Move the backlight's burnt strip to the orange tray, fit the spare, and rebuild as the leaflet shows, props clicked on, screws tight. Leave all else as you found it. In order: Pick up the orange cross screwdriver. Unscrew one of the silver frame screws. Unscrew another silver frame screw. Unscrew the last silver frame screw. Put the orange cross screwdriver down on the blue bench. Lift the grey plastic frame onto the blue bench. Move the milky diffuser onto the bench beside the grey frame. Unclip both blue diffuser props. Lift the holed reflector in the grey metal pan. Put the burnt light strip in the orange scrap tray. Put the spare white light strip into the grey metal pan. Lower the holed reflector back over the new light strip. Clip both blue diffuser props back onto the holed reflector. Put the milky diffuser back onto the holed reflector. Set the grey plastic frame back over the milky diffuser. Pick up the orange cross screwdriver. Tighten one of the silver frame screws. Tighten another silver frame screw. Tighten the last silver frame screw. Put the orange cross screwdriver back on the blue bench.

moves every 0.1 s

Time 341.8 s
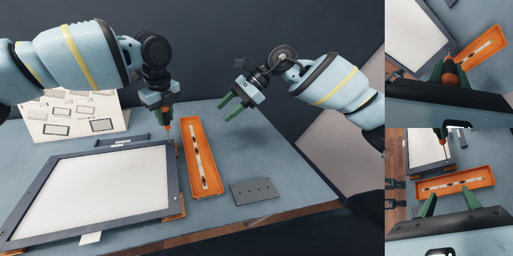C545 R529574341437577489483500599062e617551296 L479577335500600499562500578029e420522285 E490545

L500500501500441500500
Re500499500 L500500501500440500500e502490497
L499503500500444500500
L500502501500465500500
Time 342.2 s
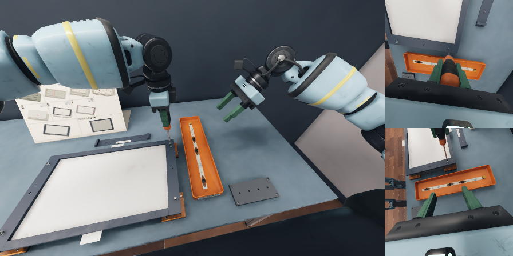C545 R529574341437577489483501599062e617551296 L478578335500600500491500600029e421518284 E490545

L500504500
L500505500
L500503500500500500500
L500502500
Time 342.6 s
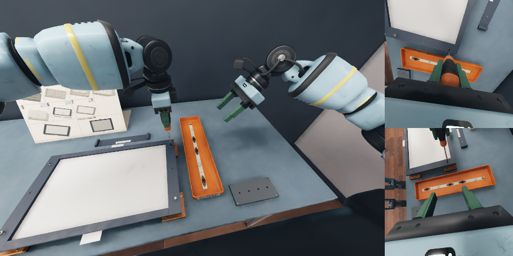C545 R529574341437577489483500599062e617551296 L479579335500600500480500598029e421519285 E490545

hold
L500502500500504500500
L500502500500525500500
L500502499500548500500e497507501
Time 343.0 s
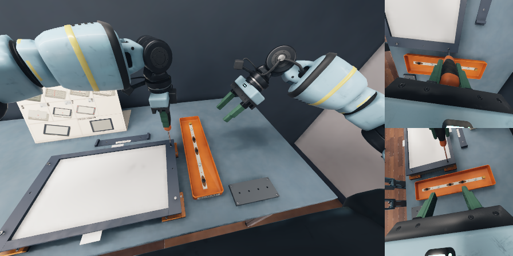C545 R529574341437577489483500599062e617551296 L479579335500600500495500600029e420520285 E490545

L500502499500558500500
L500502499500560500500e498507502
L499502499500561500500
L499502499500561500500
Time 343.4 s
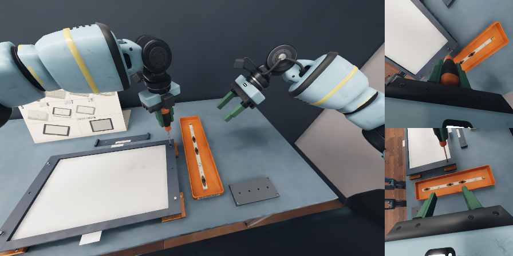C545 R529574341437577489483500599062e617551296 L479579335501600500581499559029e419522285 E490545

L499502499500560500500e499506502
L499502500500560501500
L499502499500560501500
L499502500500561501500e500508502
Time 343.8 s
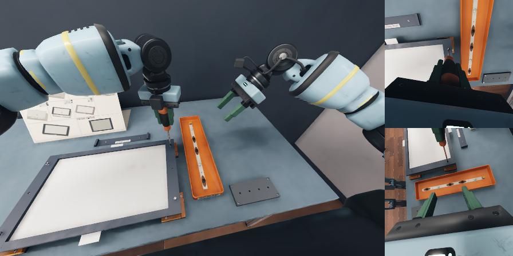C545 R529573341437577489483500599062e617550295 L479578334500600500599500485029e418525286 E490545

L498502500500560500500
L498502500500560500500e498507501
L498502500500559501500
L499502500500558501500e500505501
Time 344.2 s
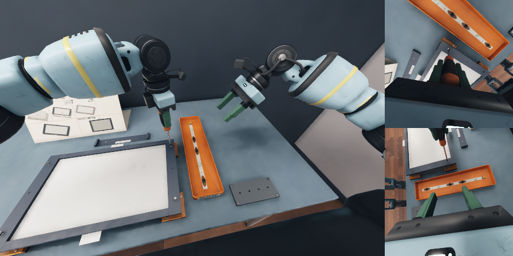C545 R529574341437577489483500599062e617551296 L478579334501600500540500408029e418528286 E490545

L499502501500557501500
L498502501500556500500e500504501
L498502501500557500500
L499502500500557501500
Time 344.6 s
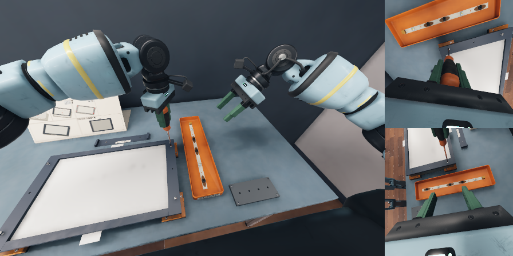C545 R529574341437577489483500599062e617551296 L478579335501600500458500409029e418530287 E490545

L499502501501557501500e501502501
L499502501500557501500
L499502501500556501500
L499502501501557501500e502504502
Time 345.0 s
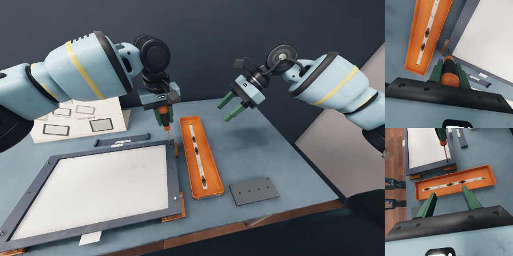C545 R529574341437577489483500599062e617551296 L478579335501600500404500472029e418532287 E490545

L499499501500544500500
L499495500500521501500
L499492500500493501500
L500494499500465501500e501493499
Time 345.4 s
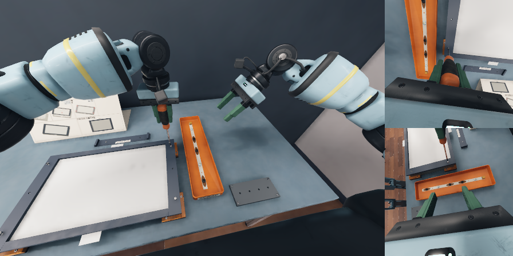C545 R529573341437577489483500599062e617550295 L478577335500600500400500494029e418531287 E490545

L500498499500449500500e500493499
L500499499500444500500
L500499499500444500500
L500501499500444500500e499497499
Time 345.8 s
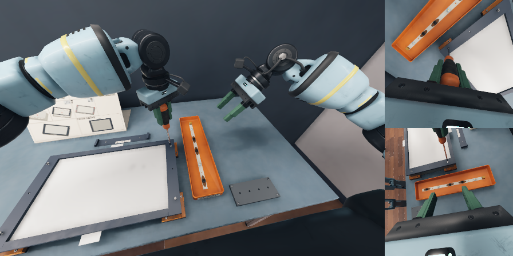C545 R529573341437577489483500599062e617550295 L478576334500600500443500418029e418530286 E490545

L500501499500443500500
L501500500500443500500e501494499
L501500500499443500500
L501500499499443500500e502492499
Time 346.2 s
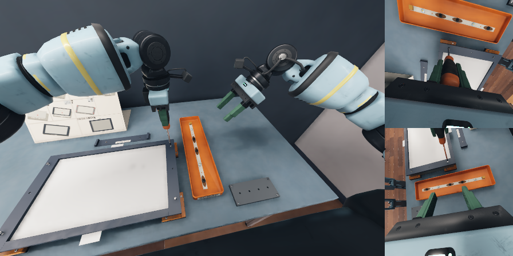C545 R529573341437577489483500599062e617551296 L478577334500600500514500401029e418528286 E490545

L501501499500443500500
L501499500500442500500
L501499500500441500500e502493499
L501501500500441500500
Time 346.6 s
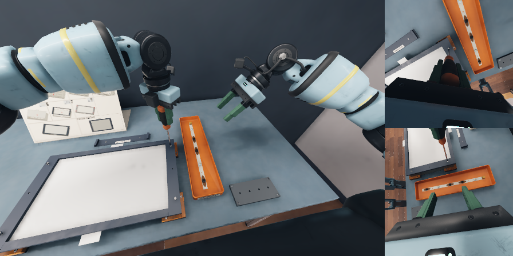C545 R529573341437577489483500599062e617550295 L478577334500600500590500457029e419525285 E490545

L501501500500441500500
L500500500500441500500e501493499
L500500501500441500500
L501500501500441500500e502493499
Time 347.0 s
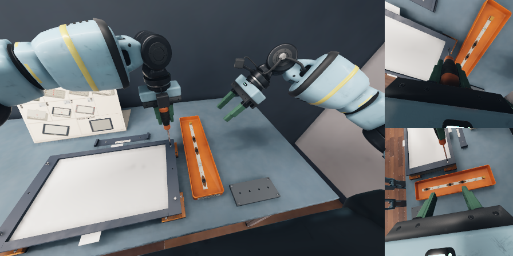C545 R529573341437577489483500599062e617550295 L479577334500600500590500543029e419522285 E490545

L501500501500441500500
Re500500500 L500500501500440500500e502490498
L499502500500440500500
L499499501500440500500
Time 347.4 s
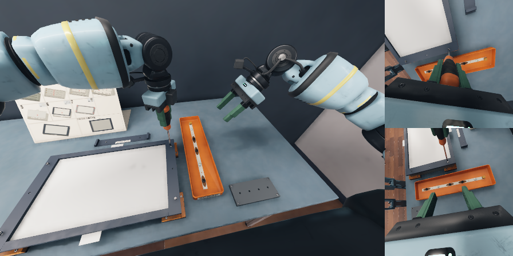C545 R529574341437577489483500599062e617551295 L478578335500600500533500594029e420519284 E490545

L500500501500445500500e504491498
L500504500500466500500
L500505500
L500504500500498500500
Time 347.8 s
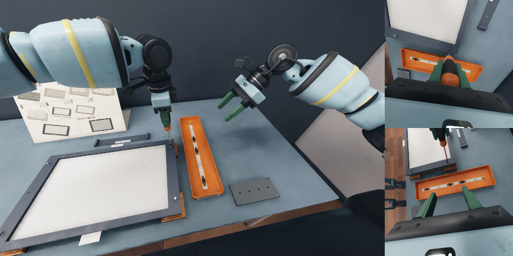C545 R529573341437577489483500599062e617551296 L479579335500600500481500598029e421517284 E490545

hold
hold
L500502500500525500500
L500502500500550500500e498507502
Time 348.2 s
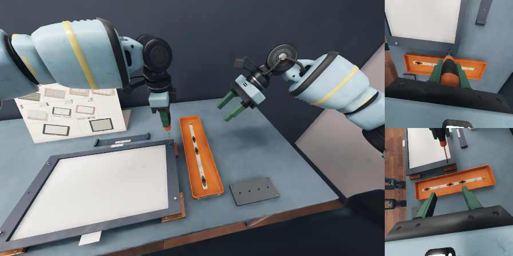C545 R529573341437577489483500599062e617551296 L479579335500600500505500600029e421518284 E490545

L500502499500559500500
L500502499500560500500
L500502499500560500500e497510502
L499502499500561500500
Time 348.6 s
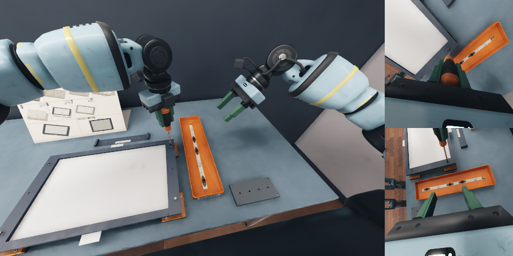C545 R529573341437577489483500599062e617550295 L479578334500600500581500559029e420521285 E490545

L499502499500561500500e498508502
L499502500500560500500
L499502500500560501500e500507502
L499502500500560501500
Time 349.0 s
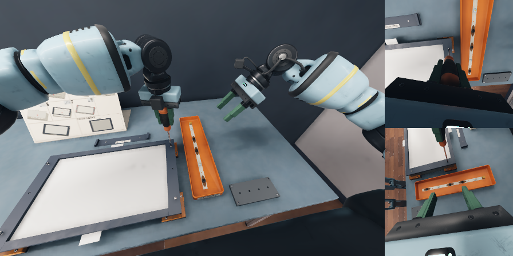C545 R529573341437577489483500599062e617551296 L479579334500600500599500484029e419525286 E490545

L499502500500560500500e500506502
L498502500500560500500
L498502500500559500500
L499502500500558500500e499505501
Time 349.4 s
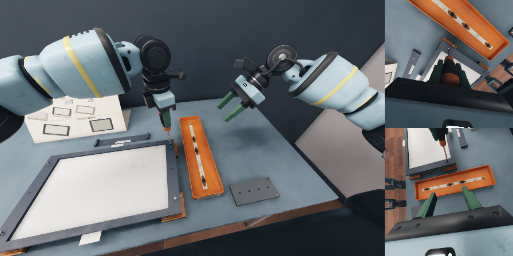C545 R529574341437577489483500599062e617551296 L478579334501600500550500413029e418528286 E490545

L499502500500557501500
L499502500500557501500
L499502501500557500500e500505501
L499502501500557500500
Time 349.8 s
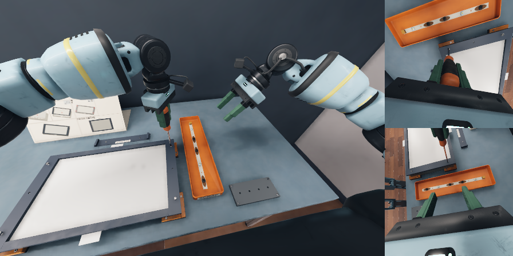C545 R529573341437577489483500599062e617551296 L478579335500600500458500409029e418529286 E490545

L499502501500557500500
L499502501500557501500e501504501
L499502501500557501500
L499502501500557500500e501503501
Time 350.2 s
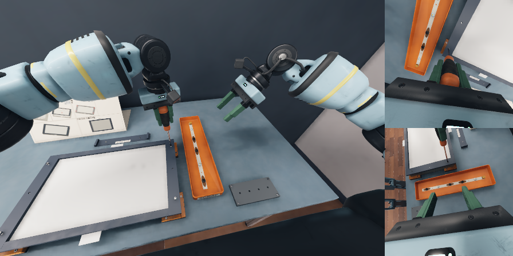C545 R529573341437577489483500599062e617551296 L478579335500600500408500462029e418531287 E490545

L499500501500545500500
L500495500500522501500
L500492500500493501500
L499494499500465501500
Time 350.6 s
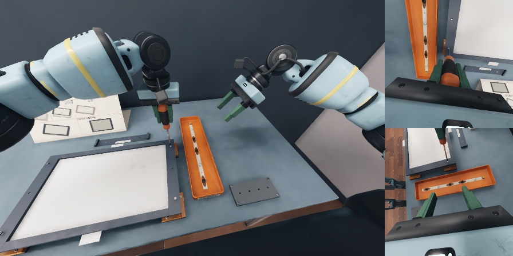C545 R529574341437577489483500599062e617551295 L478577335500600500401500487029e419531287 E490545

L500498499500449500500e500493499
L500499499500444500500
L500499499500444500500
L500501499500444500500e499496499
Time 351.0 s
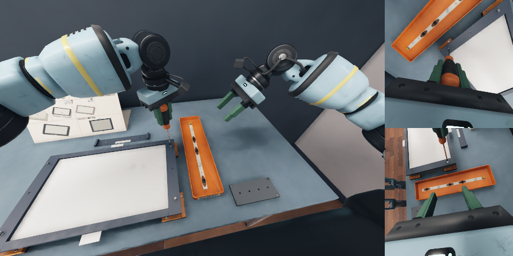C545 R529573341437577489483500599062e617551295 L478577334500600500443500418029e418529286 E490545

L500501499500443500500
L500500500500443500500e501493499
L500500500499443500500
L501500499499442500500
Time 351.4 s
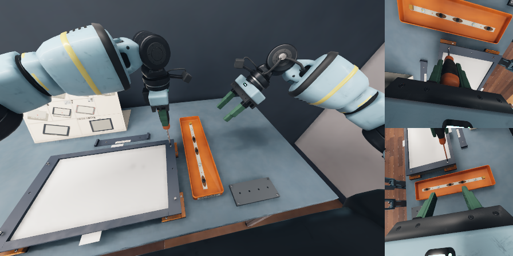C545 R529573341437577489483500599062e617551296 L478577334500600500525500403029e418527286 E490545

L501501499500441500500e500496499
L501500500500441500500
L501499500500441500500e502493499
L501500500500441500500
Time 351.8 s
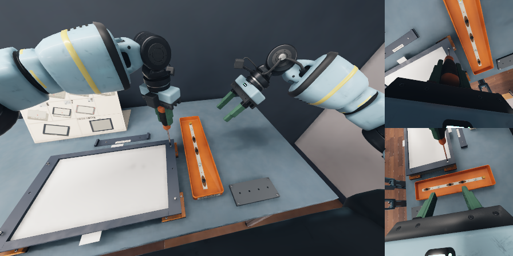C545 R529574341437577489483500599062e617551295 L478577334500600500586500449029e419525286 E490545

L501500500500441500500e501492498
L501501500499440500500
L501500501500440500500e502491499
L501501501500440500500
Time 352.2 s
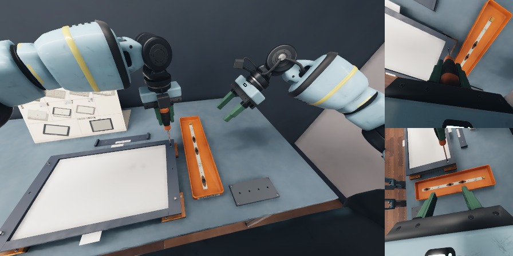C545 R529574341437577489483500599062e617551296 L479578335500600500589500546029e420522285 E490545

Re500501500 L500500501500441500500e502491498
L500500501500441500500
L500499501500441500500
L500500501500441500500e503490497
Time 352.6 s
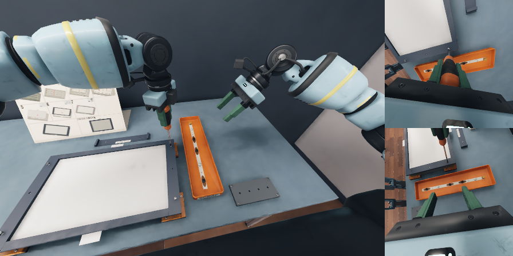C545 R529574341437577489483500599062e617551296 L479578335500600500520500598029e421519284 E490545

L499501501500446500500
L499503500500467500500
L500505499
L500505500
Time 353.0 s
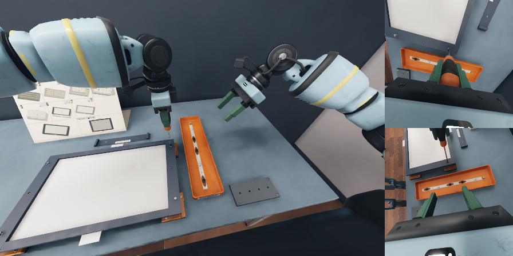C545 R529573341437577489483500599062e617551295 L479579335500600500480500598029e421516284 E490545

hold
hold
L500502500500504500500
L500502500500525500500
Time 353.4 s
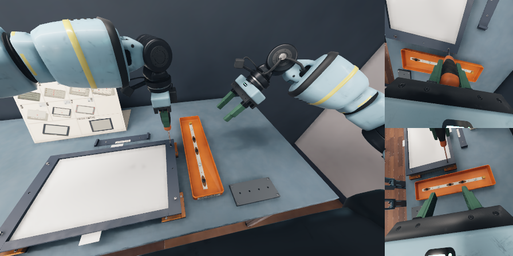C545 R529573341437577489483500599062e617551296 L479579335500600500487500599029e421517284 E490545

L500502499500548500500e497508502
L500502499500558500500
L500502499500560500500e496508501
L500502499500560500500
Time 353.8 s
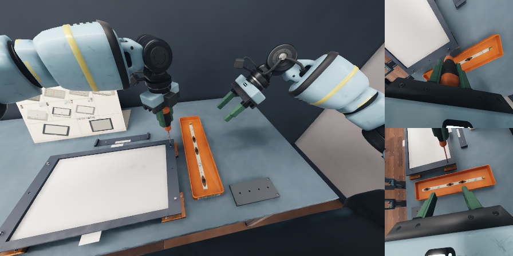C545 R529573341437577489483500599062e617551296 L479579335500600500565500576029e420520285 E490545

L499502499500561500500e498507503
L499502499500561500500
L499502499500561500500
L499502500500560500500e499507502
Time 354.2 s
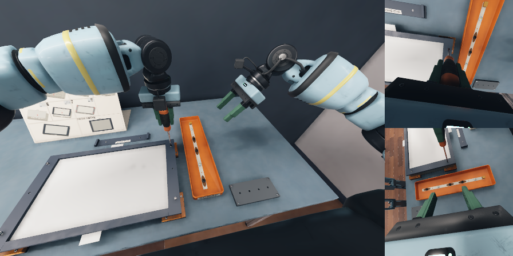C545 R529573341437577489483500599062e617551296 L479579334500600500600500496029e419524285 E490545

L499502500500560500500
L499502500500561501500
L499502500500561501500e500508502
L498502500500560500500
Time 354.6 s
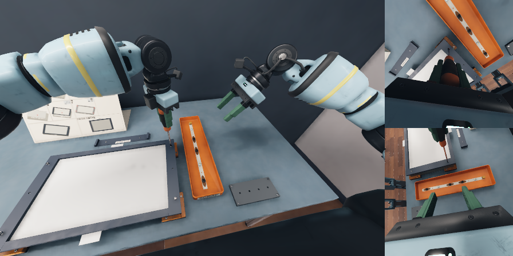C545 R529573341437577489483500599062e617551296 L478579334500600500559500419029e418527286 E490545

L498502500500560500500e499504501
L499502501500559500500
L499502501500558501500
L499502501500558501500e499505500
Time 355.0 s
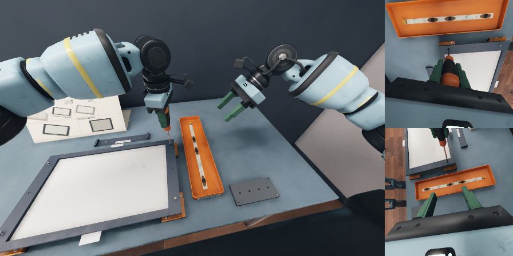C545 R529573341437577489483500599062e617551296 L478579334500600500476500403029e418529286 E490545

L499502501500558500500
L499502501500557500500
L499502501500557500500e499504500
L499502501500558500500
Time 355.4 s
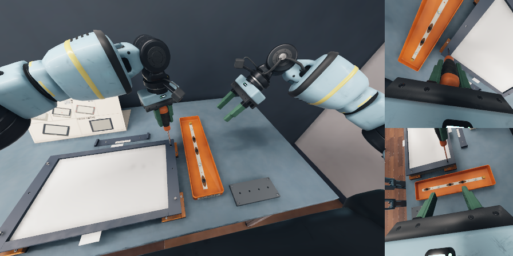C545 R529573341437577489483500599062e617551296 L478579335501600500411501454029e418531287 E490545

L500502501501557501500
L500499500501543501500
L499494500500520501500e502496500
L499492500500490500500e501492499
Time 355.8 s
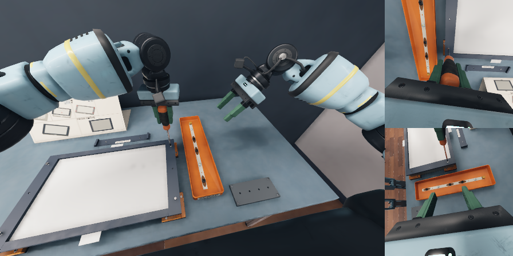C545 R529573341437577489483500599062e617551295 L478578335500600500400500501029e418531287 E490545

L500495499500463500500e499493498
L500498499500448500500e500494499
L500500500499444500500
L500500500500444500500
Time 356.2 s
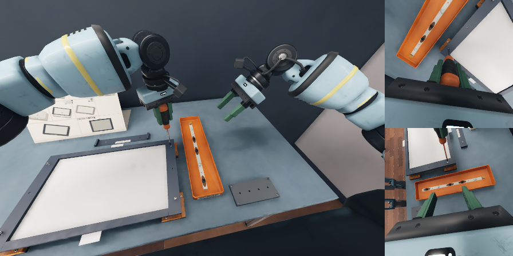C545 R529573341437577489483500599062e617551296 L478577335500600500422500438029e418529286 E490545

L500501499500444500500e499496499
L500500499500443500500
L500500499499443500500e501494499
L501500499499443500500
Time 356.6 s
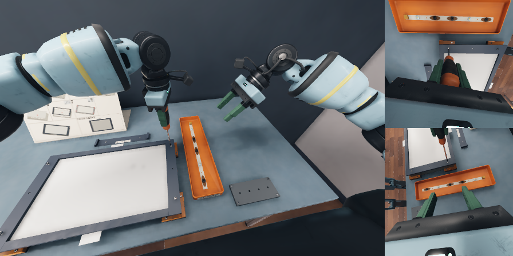C545 R529573341437577489483500599062e617551296 L478577334500600500506500400029e418527286 E490545

L501500500500442500500
L501501499500441500500e501493499
L501500500500440500500
L501499500500440500500
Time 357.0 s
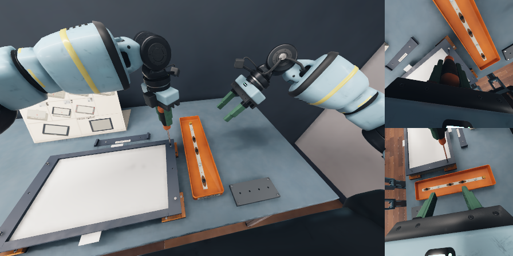C545 R529573341437577489483500599062e617551295 L478577334500600500581500442029e419524285 E490545

L501500500500441500500e501492498
L501500500500441500500
L501500501500441500500
L500500501499441500500e502493499
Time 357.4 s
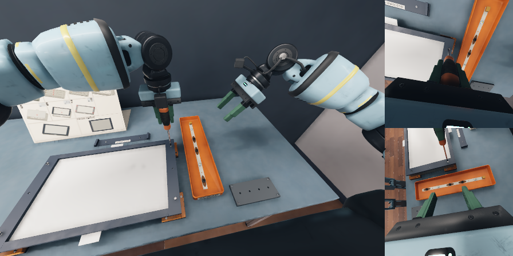C545 R529573341437577489483500599062e617551296 L479577334500600500596500527029e420522285 E490545

L500501501500441500500
Re500500500 L501500501500440500500e502490497
L500502500500440500500
L500499501500440500500
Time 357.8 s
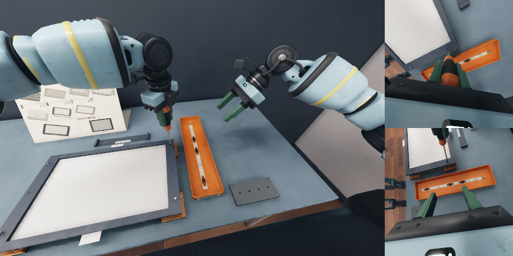C545 R529574341437577489483500599062e617551295 L479578335500600500539500592029e421519284 E490545

L499499500500441500500e503489497
L499502500500448500500
L500504501500470500500
L500506500
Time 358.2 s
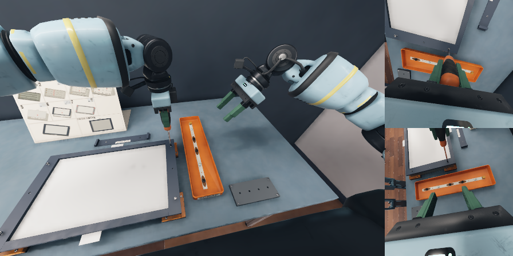C545 R529574341437577489483500599062e617551296 L479579335500600500481500598029e422516284 E490545

L500504500500499500500
hold
hold
L500502500500525500500
L500502500500549500500e498507502
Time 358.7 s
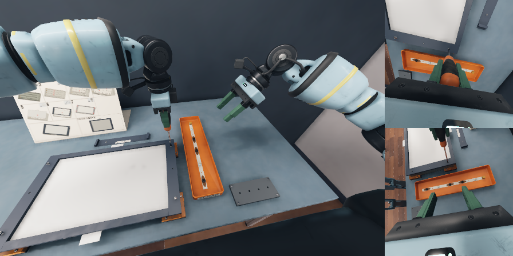C545 R529574341437577489483500599062e617551296 L479579335500600500484500599029e421517284 E490545

L500502499500557500500
L500502499500558500500
L500502499500559500500e496510502
L499502499500559500500
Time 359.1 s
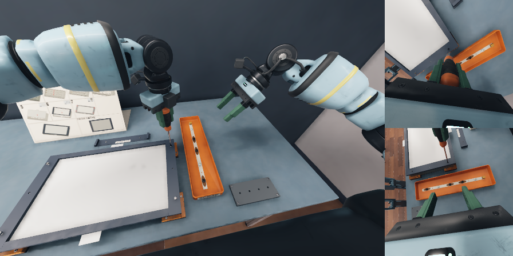C545 R529573341437577489483500599062e617551296 L479579335500600500571500570029e420520285 E490545

L499502499500559500500e497508502
L499502500500559500500
L499502500500559500500e499507502
L499502500500559500500
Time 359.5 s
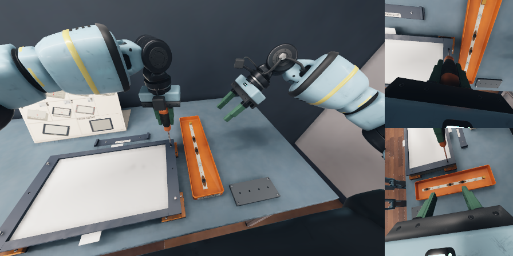C545 R529573341437577489483500599062e617551296 L479579334500600500600500491029e419524285 E490545

L499502500500559500500
L499502500500558500500e498506501
L499502500500558500500
L499502500500558500500
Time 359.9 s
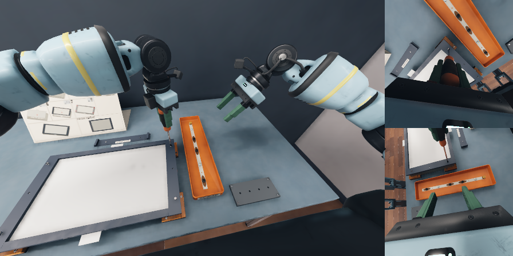C545 R529573341437577489483501599062e617551296 L478579334500600500557500418029e418526286 E490545

L499502500500558500500e499506501
L498502501500558500500
L499502501500558500500
L499502501500558500500e500505501
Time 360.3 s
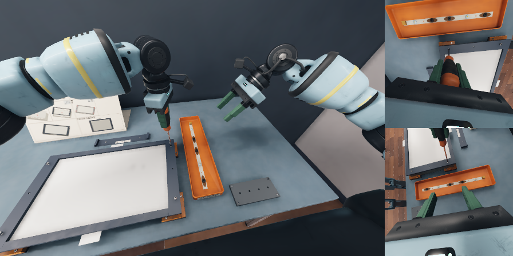C545 R529573341437577489483500599062e617551296 L478579334501600500474500403029e418529286 E490545

L499502501500558501500
L499502501500558501500
L499502501500558500500e500505501
L499502501500558500500
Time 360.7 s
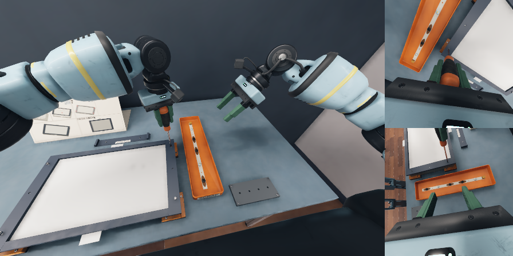C545 R529574341437577489483500599062e617551296 L478579335501600500409500458029e418531287 E490545

L500502500501558500500e500504501
L500502500501557501500
L500502500500544501500
L499502501500529501500e501499500
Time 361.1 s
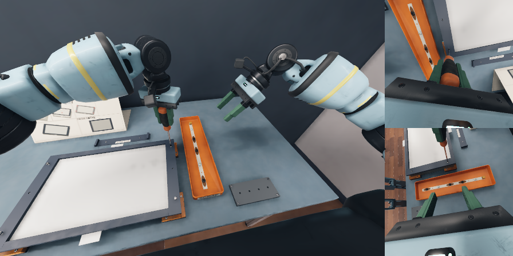C545 R529573341437577489483500599062e617551296 L478579335500600500405500532029e418533287 E490545

L499502500500522500500
L500500500500500500500
hold
hold
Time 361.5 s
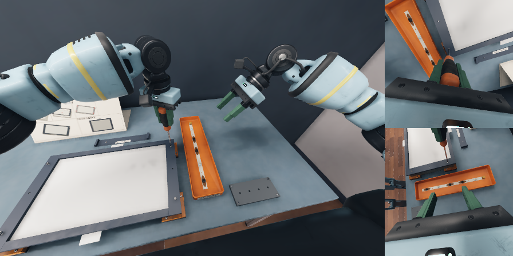C545 R529574341437577489483500599062e617551295 L478579335501600500408501540029e419532287 E490545

hold
hold
L500500500500501500500
L500501500500506500500
L500502500500512500500
